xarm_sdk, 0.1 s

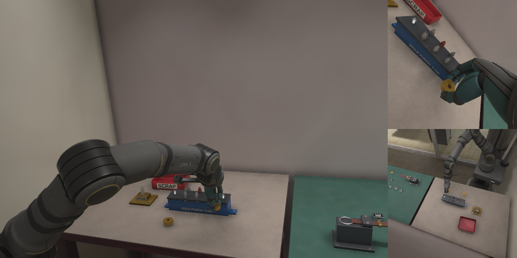R 490 -229 61, 1 0 -100, 99 12 1, 23, tips 13 22 104, 20 57 105, 5 57 105. Camera -260 -556 534, 86 43 -28, 42 -90 -8
arm.set_servo_cartesian([490.0, -229.5, 60.7, 179.6, 0.3, 97.0])
arm.set_gripper_position(238)
arm.move_thumb(12.6, 22.1, 104.3)
arm.move_index(20.2, 57.4, 104.9)
arm.move_middle(4.8, 57.1, 105.3)

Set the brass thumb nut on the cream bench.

arm.set_servo_cartesian([463.1, -228.8, 24.6, 180.2, -0.1, 92.0])
arm.set_gripper_position(80)
arm.move_thumb(13.7, 31.9, 101.9)
arm.move_index(19.6, 53.6, 104.0)
arm.move_middle(4.8, 52.1, 103.8)
